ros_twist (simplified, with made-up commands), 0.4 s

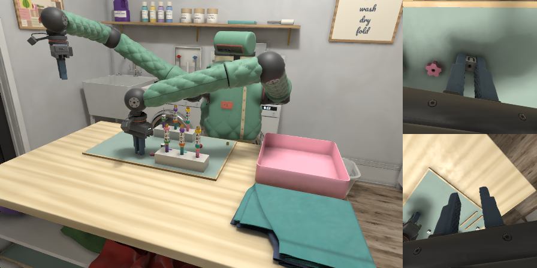R 519 -738 1150, 0 0 -100, -77 -64 0, 28. L 627 -411 883, 0 0 -100, -48 -88 0, 13. Camera 1542 -135 1322, -93 -3 -36, -5 100 3

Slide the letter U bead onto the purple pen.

right_twist: {linear: {x: 0.000, y: 0.000, z: 0.000}, angular: {x: 0.00, y: 0.00, z: 0.00}}
right_gripper: {position: 0.028}
left_twist: {linear: {x: -0.020, y: 0.005, z: 0.033}, angular: {x: 0.00, y: 0.01, z: 0.02}}
left_gripper: {position: 0.009}
